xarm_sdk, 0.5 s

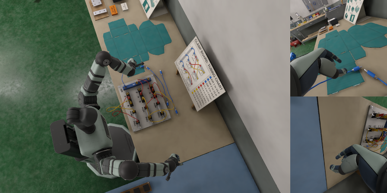R 496 -344 940, 64 -38 -67, -18 78 -60, 13, tips 13 22 105, 13 58 106, 5 36 62, -8 34 56. L 469 441 896, 45 5 -89, 19 -98 3, 13, tips 13 -22 104, 12 -57 105, 5 -37 62, -8 -34 56. Base. Camera 315 -369 2408, 8 33 -94, 94 -33 -4
right.set_servo_cartesian([496.2, -344.0, 940.3, -138.2, 25.2, -146.2])
right.set_gripper_position(134)
right.move_thumb(12.7, 21.7, 104.7)
right.move_index(13.0, 57.6, 105.6)
right.move_middle(5.4, 36.3, 62.3)
right.move_ring(-8.1, 33.6, 55.7)
left.set_servo_cartesian([468.9, 441.1, 895.6, 177.8, -26.7, 11.9])
left.set_gripper_position(133)
left.move_thumb(12.6, -21.7, 104.1)
left.move_index(12.4, -57.2, 105.2)
left.move_middle(5.1, -36.7, 62.0)
left.move_ring(-8.3, -34.1, 55.9)
base.move(0.0, 0.0, 0.0)

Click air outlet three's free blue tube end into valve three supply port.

right.set_servo_cartesian([496.5, -343.4, 940.2, -138.2, 25.2, -146.2])
right.set_gripper_position(138)
right.move_thumb(12.7, 21.9, 104.4)
right.move_index(12.2, 57.6, 106.0)
right.move_middle(5.4, 36.2, 61.5)
right.move_ring(-8.1, 34.3, 56.0)
left.set_servo_cartesian([468.9, 448.9, 836.5, 180.4, -41.0, 2.0])
left.move_thumb(12.8, -21.1, 104.3)
left.move_index(12.2, -57.0, 105.1)
left.move_middle(5.0, -36.6, 62.1)
left.move_ring(-8.3, -34.2, 55.9)
base.move(0.0, -0.1, 0.0)
